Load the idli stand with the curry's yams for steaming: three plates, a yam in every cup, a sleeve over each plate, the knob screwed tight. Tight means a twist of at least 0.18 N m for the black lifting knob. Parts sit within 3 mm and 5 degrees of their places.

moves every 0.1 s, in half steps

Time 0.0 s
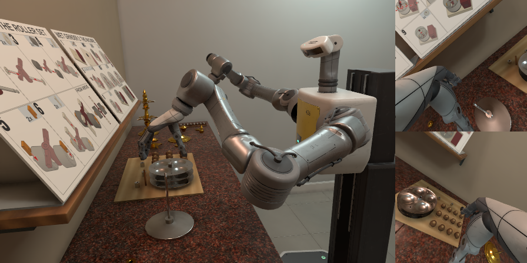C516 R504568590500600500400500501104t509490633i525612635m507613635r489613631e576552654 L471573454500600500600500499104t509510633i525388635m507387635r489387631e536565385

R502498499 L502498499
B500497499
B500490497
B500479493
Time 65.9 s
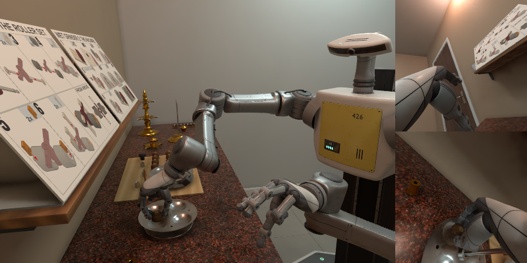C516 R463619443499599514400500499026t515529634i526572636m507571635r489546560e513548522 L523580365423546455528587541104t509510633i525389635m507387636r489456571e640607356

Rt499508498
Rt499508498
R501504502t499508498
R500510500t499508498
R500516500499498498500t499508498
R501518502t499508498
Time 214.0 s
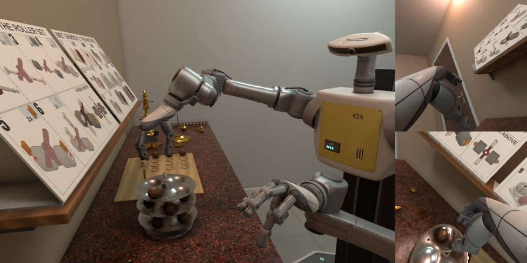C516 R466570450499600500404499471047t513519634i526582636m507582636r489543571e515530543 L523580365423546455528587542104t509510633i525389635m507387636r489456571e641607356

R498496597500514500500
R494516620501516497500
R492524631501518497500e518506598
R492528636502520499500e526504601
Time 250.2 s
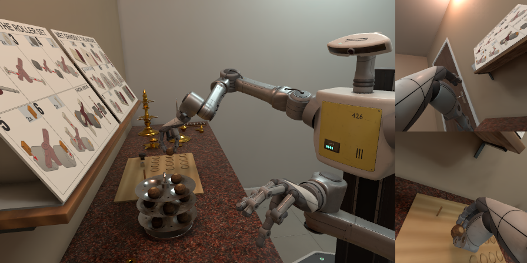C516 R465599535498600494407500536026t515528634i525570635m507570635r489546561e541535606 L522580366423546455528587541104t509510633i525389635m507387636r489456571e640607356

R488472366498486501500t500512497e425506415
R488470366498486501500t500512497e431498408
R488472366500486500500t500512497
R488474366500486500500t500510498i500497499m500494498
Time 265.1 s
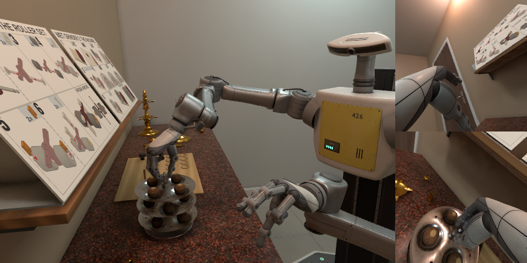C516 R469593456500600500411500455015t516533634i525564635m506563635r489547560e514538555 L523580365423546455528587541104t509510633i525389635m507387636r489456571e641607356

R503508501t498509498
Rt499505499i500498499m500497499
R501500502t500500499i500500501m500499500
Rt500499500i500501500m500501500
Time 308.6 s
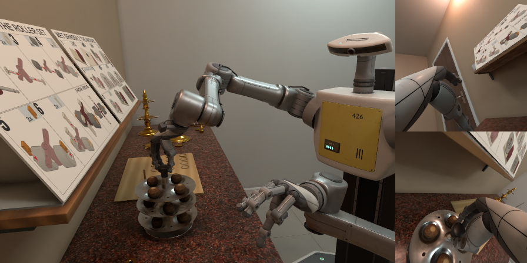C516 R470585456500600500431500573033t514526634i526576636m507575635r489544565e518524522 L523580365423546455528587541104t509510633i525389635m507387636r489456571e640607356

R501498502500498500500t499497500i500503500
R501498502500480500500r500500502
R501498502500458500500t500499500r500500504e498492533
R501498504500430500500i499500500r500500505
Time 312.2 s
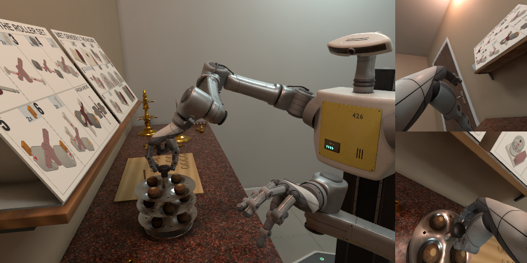C516 R470586456500600501400500505038t514524634i526578636m506577635r489544564e517523542 L523580365423546455528587541104t509510633i525389635m507387636r489456571e641607356

R501496502497392499500r500500504
R499498503497392499500r500500505
R499498503497392499500i499500500r500500506e504518556
R499496503497394499500
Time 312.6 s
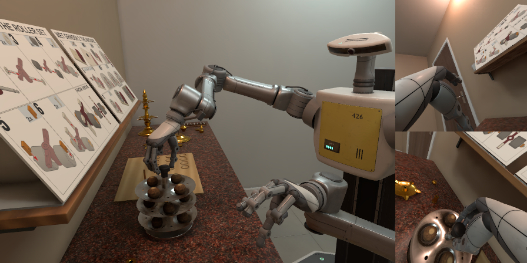C516 R470586456500600502424501435039t514523634i526578636m506578635r489544569e518527557 L523580366423546455528587541104t509510633i525389635m507387636r489456571e641607356

R498496501497398499500
R498496501496408500500t500502501i500496500m500497500r500500501
R500496500496424500500t501504501i500494500m500495500
R503496501497454499500
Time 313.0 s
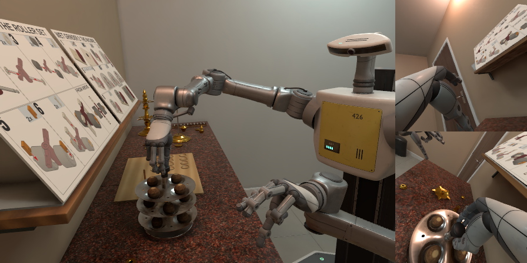C516 R469586456499600500478500402035t514525634i526576636m506575635r489544571e516532558 L522580365423546455528587541104t509510633i525389635m507387636r489456571e640607356

R504498500499500498500t500502500i500498500m500499500
R503498503502542499500t501509498i499495499m500497499r500500499
R503498503502574499500t501516495i499492497m500494497r500500497
R503498503500592500500t501516496i499490497m500492497
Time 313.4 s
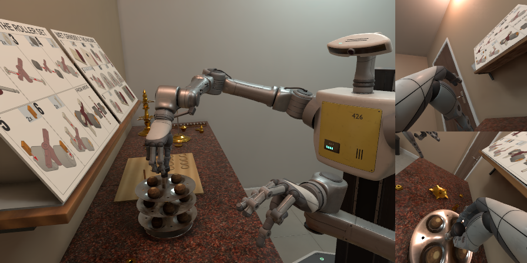C516 R469586456500600500467500405031t515528634i526575636m506574636r489544570e517529559 L523580366423546455528587541104t509510633i525389635m507387636r489456571e640607356

R504498500498604501500t501515496i499488497m500490497r500500497
R504498500499608503500t501520494i498486497m500488496r500500497
R504498499501610502500t502523493i498485496m500487495r500500497
R504498499501610502500t502522494m500488496r500500497
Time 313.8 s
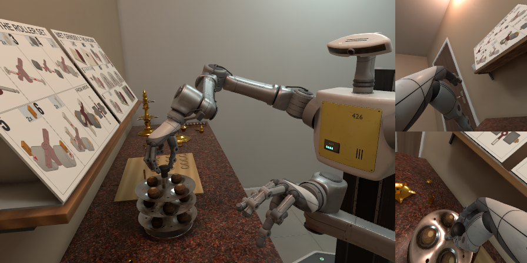C516 R470586457501600500409501459029t515529634i526574636m507573635r489544566e518526554 L523580366423546455528587541104t509510633i525389635m507387636r489456571e640607356

R502498499501610502500t501520494i498487496m500489496r500501497e495484403
R502498499501610502500t501519495i498488497m499490497r500501497
R502498499501610502500t501517496i498490498m499491498r500501497
R502498499503606501500t501512497i499493498m500494498r500500499e510498385
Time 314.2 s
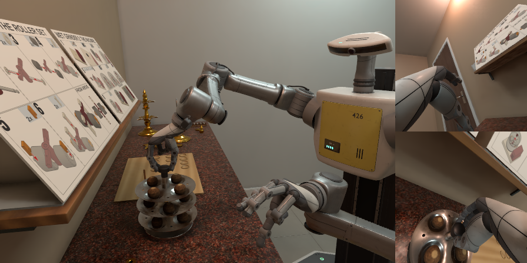C516 R470586456501600499406501533029t515528634i526573635m506572635r489545562e517523535 L523580365423546455527587541104t509510633i525389635m507387636r489456571e640607357

R502498499503586501500t500504499i500498499m501498499r500500501
R503498501503562503500t500501500i500501500m501501500
R503498501501534502500t500499500
Ri500501500m500501500
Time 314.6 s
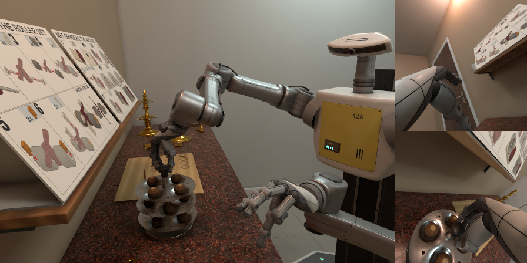C516 R470586456500600500430500572032t515527634i527575635m507574635r489545563e519523522 L523580365423546455528587542104t509510633i525389635m507387636r489456571e640607356

Rt500499500i500501500
Rt500498500i500503500m500502500
R501498502501496502500t500498500m500503500
R501498502501476502500i500501500
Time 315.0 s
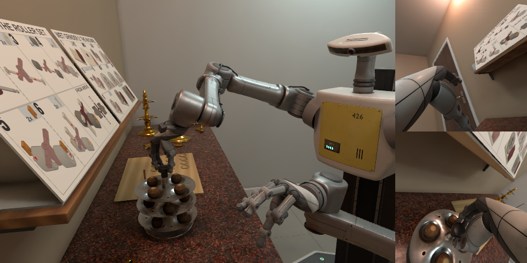C516 R470586456500600500430500572036t514525634i527578635m507576635r489545563e519523521 L523580365423546455528587542104t509510633i525389635m507387636r489456571e640607356

R501496504500450500500r500499502
R500496506500422500500i499500500r500499505
R500498506498400501500r500499506e492500597
R501500504498388501500r500499505
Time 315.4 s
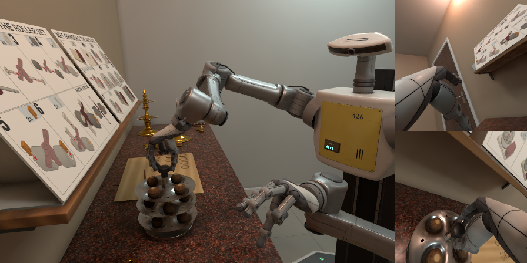C516 R470586456500600501404499529038t514524634i526578635m507578635r489544567e517523535 L523580365423546455528587541104t509510633i525389635m507387636r489456571e641607356

R501498504497386499500r500500503
R501498504497384499500r500500502e500520596
R499498503497386499500
R499498503497390499500
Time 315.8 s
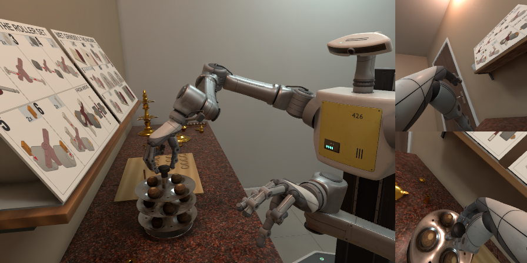C516 R470586456500600501413501451038t514524634i526578635m507578635r489543571e518525555 L523580366423546455528587541104t509510633i525389635m507387636r489456571e641607356

R499498503497396499500t500501500i500498500m499498500
R500496500496412500500t501505500i500495500m499495500
R500494500496434500500i500495500
R501496502498482501500t501504500i500500499m500495500e500498496
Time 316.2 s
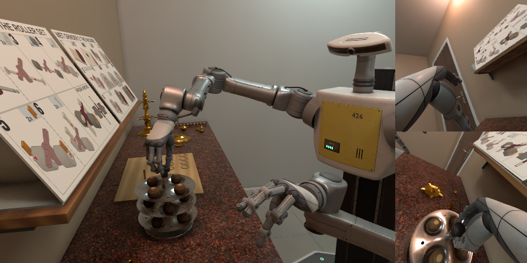C516 R469586456500600500458500409032t515527634i526575636m506575636r489543571e517529560 L522580365423546455528587541104t509510633i525389635m507387636r489456571e641607356

R503498501500532500500t500504499i499497499m500498499
R505496502500572500500t501516496i499490498m500493497r500500498
R504498500500592500500t503528491i498484496m500487494r500500497
R504498500500606500500t503530489i498482495m500484494r500500497
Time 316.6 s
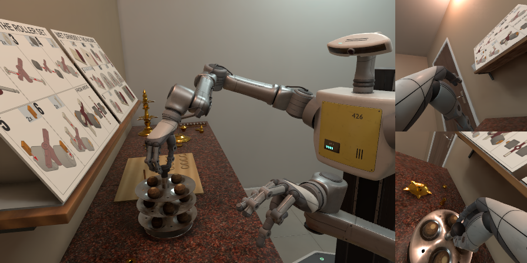C516 R470586457500600500426500433029t515529634i526575635m507574635r489543569e518525558 L523580366423546455528587541104t509510633i525389635m507387636r489456571e640607356

R504498499500616500500t503530489i497481495r500500497
R504498499501622502500t503530489r500500497e495484401
R503498497501624502500t503530489i497482495r500500497
R502498499503612503500t503531489r500500497e503490383
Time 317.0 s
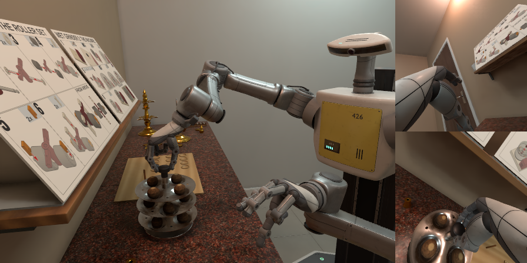C516 R470586456501600499400501509028t515529634i526574635m507572635r489544565e518522542 L523580366423546455528587541104t509510633i525389635m507387636r489456571e640607356

R502498499503590501500t503531488r500501497
R502498499503560501500t503531488r500501497
Rt503531488
Rt503531488r500501498
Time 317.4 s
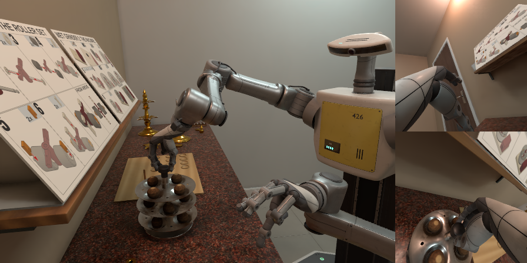C516 R470586456500600500414500551028t515529634i526574635m507572635r489544562e518522529 L523580365423546455528587542104t509510633i525389635m507387636r489456571e640607356

Rt503531489
Rt503531489r500502499
Rt501516496i499491498m499493498r500501500
Rt500500499i500499500m500499500r500499501
Rt500499500i500501500m500501500
hold
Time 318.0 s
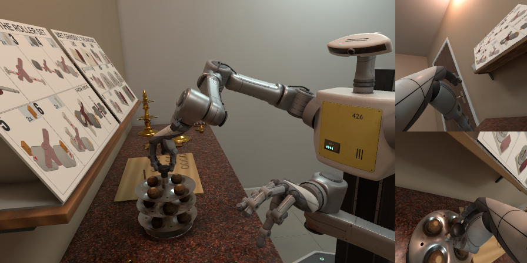C516 R470586456500600500414500551032t515526634i527575636m507574635r489545561e518522529 L523580365423546455528587541104t509510633i525389635m507387636r489456571e640607356

R503498501500502500500t500501500i500501500m500501500
Rt500500499i500501500m500501500
Rt500497500i500505500m500504500
Rt499496500m500504500
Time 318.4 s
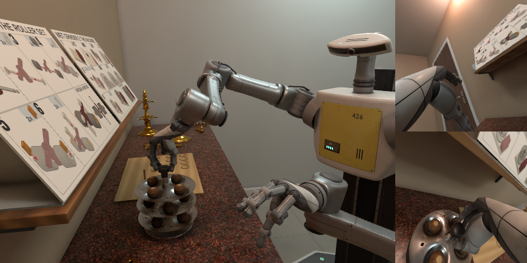C516 R470586456500600500414500551037t514525634i527578636m507577636r489545561e518522529 L523580365423546455528587542104t509510633i525389635m507387636r489456571e640607356

Ri499502500r500500501
Rt500499500i499499500m500501500r500499505
Rr500499506
Rm500499500r500499506
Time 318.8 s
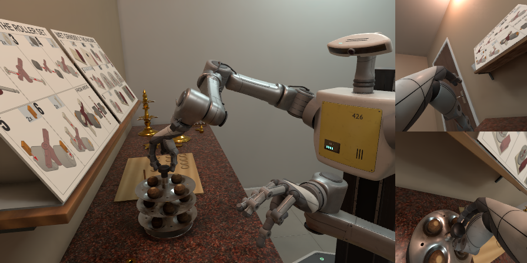C516 R470586456500600500414500551040t514523634i526578636m507579636r489544567e518522529 L523580365423546455528587541104t509510633i525389635m507387636r489456571e640607356

Rr500500505
hold
hold
R501486502r500500501
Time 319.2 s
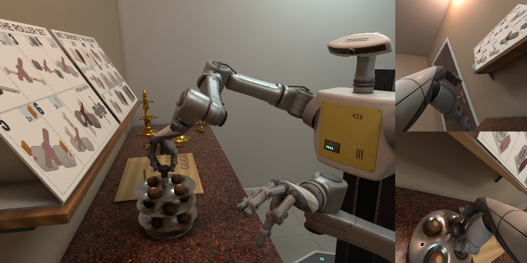C516 R470586456500600501414500551039t514523634i526578636m507578636r489544571e518522529 L523580365423546455528587541104t509510633i525389635m507387636r489456571e640607356

R501478502
R503480501e495512498
Re485538501
Re480558503
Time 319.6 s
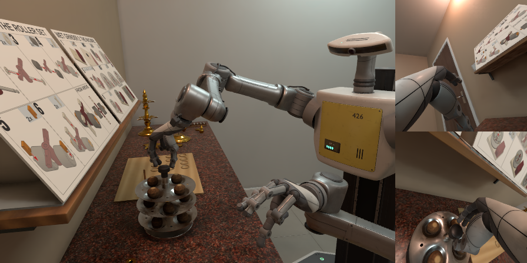C516 R470582456500600500414500551039t514523634i526578636m507578636r489544571e517524529 L523580365423546455528587541104t509510633i525389635m507387636r489456571e641607356

Ri500501500m500502500e482560503
R507480506500496500500t499496501i500504500m500505500
R518452513500490500500t499493501i500508500m500508500e506474517
R542438525498478501500t499491500i500509500m500509500e513450544
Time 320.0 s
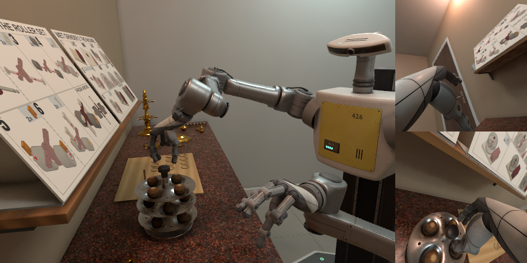C516 R472577457500600500412500547050t513518635i526584636m507584636r489544571e516528532 L522580365423546455528587542104t509510633i525389635m507387636r489456571e640607356

R562448539498464501500e511460575
R573462547500456500500e511476590
R577472550502452499500e513484591
R579476549501452497500e516488592
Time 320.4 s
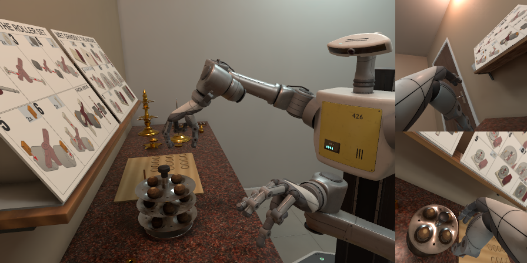C516 R487570466498600500402498518059t512513634i526588636m507589636r489544571e519521550 L523580366423546455528587541104t509510633i525389635m507387636r489456571e641607356

R581480550501452497500e520492593
R581484550499452498500e524496591
R581490550501450497500e523508590
R579496549501450497500e524514587
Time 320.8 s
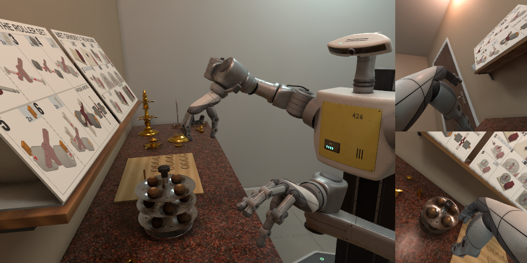C516 R503567476498600500401498484059t512513634i526588636m507589636r489544571e523520569 L523580366423546455528587541104t509510633i525389635m507387636r489456571e640607356

R579500549501452497500
R561504537499464498500
R536508521499480498500
R516510509501490497500
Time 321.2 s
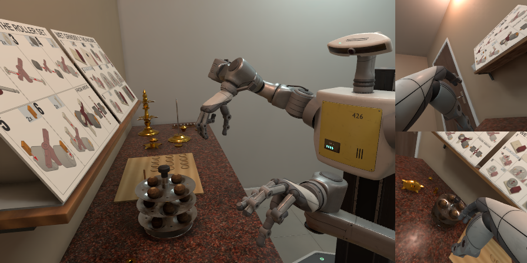C516 R513568483499600499407498463059t512513634i526588636m507589636r489544571e529522582 L523580366423546455528587541104t509510633i525389635m507387636r489456571e640607356

R510510505501494497500
R511510507499494498500
R516510503500492500500e493522503
R518510497503490501500e464574484
